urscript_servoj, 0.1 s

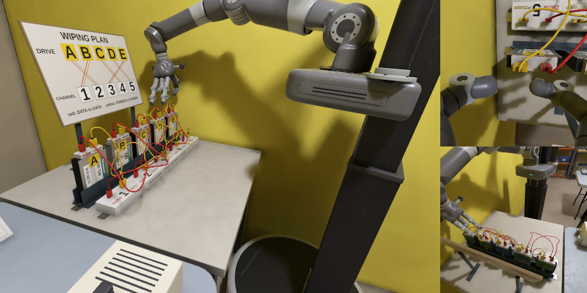R joints 5 73 25 42 -64 94 -119, 779 0 242, -12 -20 -97, -31 94 -16, 36, tips 0 -31 158, 30 125 157, 0 28 160, -30 124 157. Torso joints 863. Base. Camera -53 755 454, 52 -76 -39, -80 -59 8
servoj([0.0815, 1.2677, 0.4414, 0.7404, -1.1190, 1.6412, -2.0828])
rq_move(195)
set_thumb([0.000, -0.031, 0.158])
set_index([0.030, 0.125, 0.157])
set_middle([0.000, 0.028, 0.160])
set_ring([-0.030, 0.124, 0.157])
set_torso([0.863])
set_base([0.000, 0.000, 0.0000])

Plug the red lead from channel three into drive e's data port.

servoj([0.0824, 1.2688, 0.4394, 0.7365, -1.1195, 1.6444, -2.0873])
set_thumb([0.000, -0.030, 0.158])
set_middle([0.000, 0.029, 0.160])
set_base([0.000, 0.000, 0.0002])
